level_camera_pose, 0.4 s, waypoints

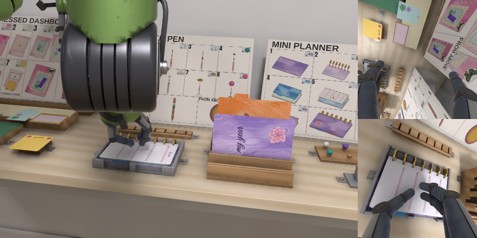R -98 376 839, 24 84 49, 93 -35 13, 9, tips 0 -14 145, 12 12 146, -12 13 146. L -318 187 1128, 8 100 -3, -5 3 100, 126, tips 0 75 145, 12 -74 147, -12 -74 147. Base. Camera 434, 1 35 94, 100 -3 0
R475594460524584549593465513009t500500500i500500500m500500500 L421547532508600497495503600126t500500500i500500500m500500500 B500500500

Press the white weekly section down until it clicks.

R478595464531582547594481472012t500499501i500502500m500502501 B500501500
